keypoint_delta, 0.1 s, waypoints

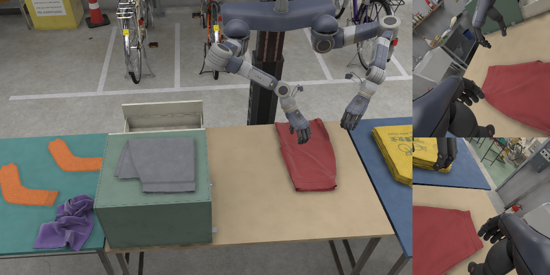R 387 1170 1167, 0 100 0, 68 0 -73, 51, tips 15 14 124, 21 79 125, 4 80 126, -13 80 121, -27 82 110. L 620 1159 1236, -3 100 -3, 67 4 74, 52, tips 15 -13 124, 21 -80 125, 4 -81 125, -13 -81 122, -28 -83 110. Base. Camera 2181, -2 71 70, 100 2 0

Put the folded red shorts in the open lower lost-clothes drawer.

R493497502497500503502500495t500499500i500500500m500500500r500500500l500500500 L496498495501499505499499495t500500500i500500500m500501500r500500500l500501500 B500500500
